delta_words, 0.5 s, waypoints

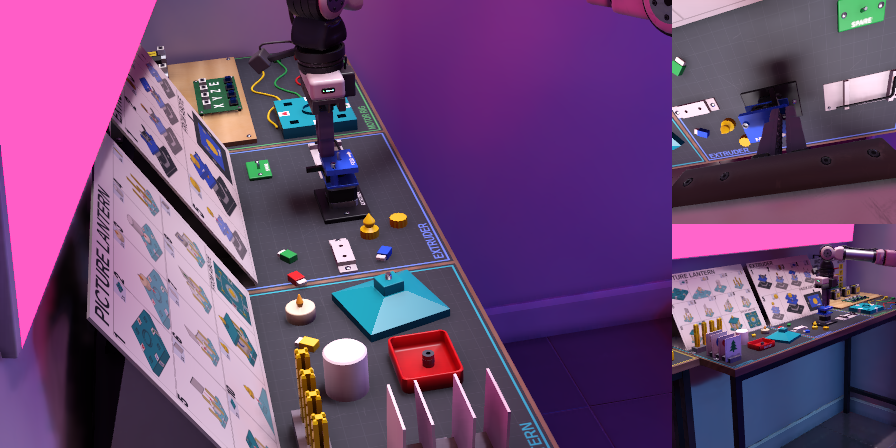R -59 676 1464, -1 100 -1, -18 1 98, 7. Camera 763, -3 48 88, 100 7 0

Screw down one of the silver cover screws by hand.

R right 2 away 3 cw 69 tipright 1 close 7
